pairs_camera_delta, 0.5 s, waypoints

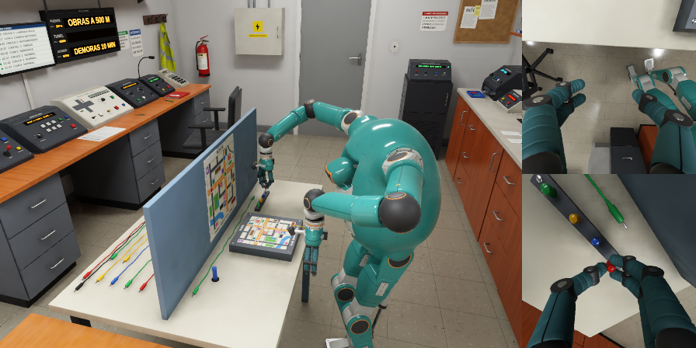R 25 54 1854, 1 90 43, -59 -34 73, 2, tips 0 -11 145, 12 9 147, -12 8 146. L 170 292 1225, 2 90 43, 27 -42 87, 67, tips 0 43 145, 12 -42 147, -12 -42 147. Base. Camera 910, -1 -90 -43

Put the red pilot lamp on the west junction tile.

R: position x=-18 y=+73 z=-178 rotation rx=-0.5 ry=+0.1 rz=-0.2 grip=-2 thumb thumb_x=+0 thumb_y=+8 thumb_z=-4 index index_x=+0 index_y=-8 index_z=-3 middle middle_x=+0 middle_y=-5 middle_z=-3 | L: position x=+0 y=+0 z=+0 grip=+1 thumb thumb_x=+0 thumb_y=+0 thumb_z=+0 index index_x=+0 index_y=-1 index_z=+0 middle middle_x=+0 middle_y=-1 middle_z=+0 | base forward=+0 left=+0 turn_left=+0.0
